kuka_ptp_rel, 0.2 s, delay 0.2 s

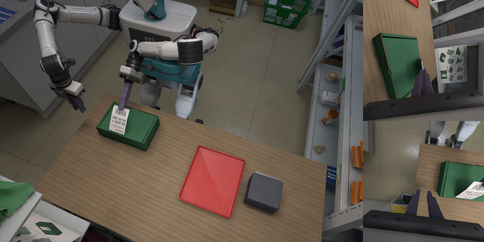R joints 123 30 -118 83 -60 86 45, 512 -185 147, 0 0 -100, 2 100 0, 24. L joints 122 6 -105 126 -118 90 34, 447 -8 159, 82 0 -58, 58 0 82, 0. Torso joints 271. Base. Camera 933 464 1004, -50 -20 -84, -36 93 -1

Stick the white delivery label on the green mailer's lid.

R: PTP_REL {A1 -1.40, A2 -6.34, A3 1.67, A4 -3.69, A5 1.00, A6 -0.14, A7 2.98}
L: PTP_REL {A1 -1.10, A2 -1.53, A3 -0.91, A4 0.94, A5 -0.96, A6 1.06, A7 2.53}
